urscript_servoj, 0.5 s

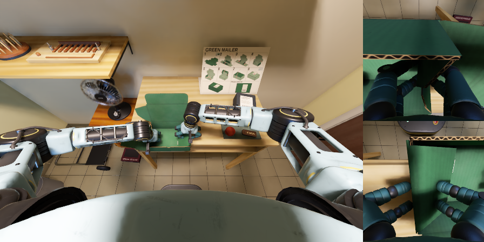R joints 64 24 -95 94 65 -73 -17, 412 -30 905, 0 7 -100, -1 100 7, 36, tips 19 -25 110, 19 26 111, -19 27 111, -19 -25 110. L joints 54 49 -95 114 35 -68 -10, 408 161 884, 30 0 -95, -2 100 0, 0, tips 21 3 130, 19 -13 130, -19 -7 128, -19 9 129. Torso joints 838. Base. Head 0 58. Camera 121 1 1523, 53 0 -85, 0 -100 0
servoj([1.1097, 0.4154, -1.6556, 1.6334, 1.1389, -1.2706, -0.3007]) # right
rq_move(174) # right
set_thumb([0.019, -0.025, 0.110]) # right
set_index([0.019, 0.026, 0.111]) # right
set_middle([-0.019, 0.027, 0.111]) # right
set_ring([-0.019, -0.025, 0.110]) # right
servoj([0.9389, 0.8496, -1.6584, 1.9891, 0.6145, -1.1808, -0.1798]) # left
rq_move(255) # left
set_thumb([0.021, 0.003, 0.130]) # left
set_index([0.019, -0.013, 0.130]) # left
set_middle([-0.019, -0.007, 0.128]) # left
set_ring([-0.019, 0.009, 0.129]) # left
set_torso([0.838])
set_base([0.000, 0.000, 0.0000])
set_head([0.0010, 1.0110])

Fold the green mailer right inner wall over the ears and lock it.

servoj([1.0628, 0.3577, -1.7041, 1.5193, 1.0871, -1.2560, -0.3135]) # right
rq_move(192) # right
set_thumb([0.019, -0.016, 0.109]) # right
set_index([0.019, 0.026, 0.110]) # right
set_middle([-0.019, 0.026, 0.112]) # right
set_ring([-0.019, -0.016, 0.109]) # right
servoj([0.9313, 0.8468, -1.6636, 1.9814, 0.5973, -1.1706, -0.1736]) # left
set_thumb([0.022, -0.002, 0.129]) # left
set_index([0.019, 0.001, 0.124]) # left
set_middle([-0.019, 0.002, 0.124]) # left
set_ring([-0.019, -0.002, 0.124]) # left
